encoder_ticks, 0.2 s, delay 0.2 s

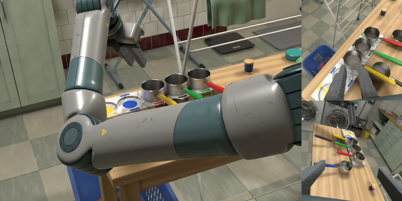R joints 39 47 -20 134 -102 71 -16, 548 -142 251, 45 74 -51, 89 -35 28, 128. L joints 53 42 -28 93 -106 90 -15, 720 285 169, 36 -47 -81, -74 -67 6, 26. Torso joints 718. Camera -361 642 737, 80 -29 -52, -37 -93 -6
2486,2587,1823,3570,887,2856,1862,128,2655,2523,1731,3108,847,3068,1878,26,718

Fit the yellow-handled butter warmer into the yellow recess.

2486,2587,1824,3572,888,2856,1863,128,2718,2416,1636,2908,784,3029,1714,26,718
